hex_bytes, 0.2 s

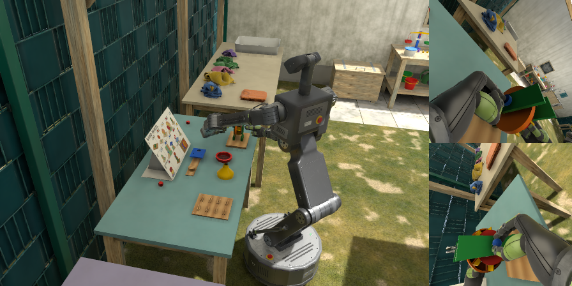R 248 1170 2141, -97 -3 24, 20 50 84, 14, tips 16 28 125, 24 56 126, 7 58 125, -10 43 56, -22 42 51. L 136 1169 2156, 97 11 22, 24 -23 -94, 0, tips 21 -44 80, 17 -48 124, 6 -44 75, -10 -40 67, -22 -38 60. Base. Camera 1282, 1 52 86, 100 -2 0

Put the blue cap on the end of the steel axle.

7FB7FF821800800800FED800800800800800800800800800800800800800800800800800800800800800FFF800800800800800800800800800800800800800800800800800800
